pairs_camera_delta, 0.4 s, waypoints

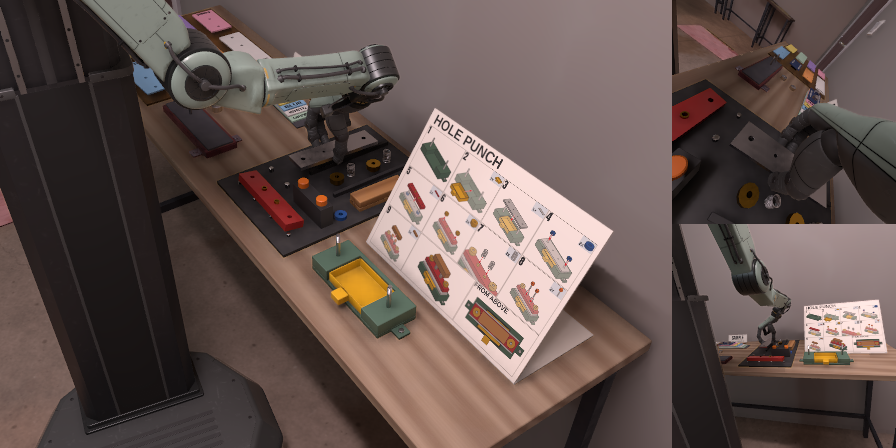R -13 -156 1526, 0 76 65, -55 -54 64, 43, tips 20 25 149, 31 87 150, 8 87 150, -14 51 68. Base. Camera 921, 0 -76 -65

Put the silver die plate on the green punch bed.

position x=-3 y=-3 z=-7 rotation rx=-0.1 ry=+1.7 rz=+1.0 grip=-15 thumb thumb_x=+4 thumb_y=+41 thumb_z=-14 index index_x=-2 index_y=-22 index_z=-6 middle middle_x=-1 middle_y=-21 middle_z=-7 ring ring_x=+0 ring_y=+1 ring_z=+0 | base forward=+0 left=+0 turn_left=+0.0
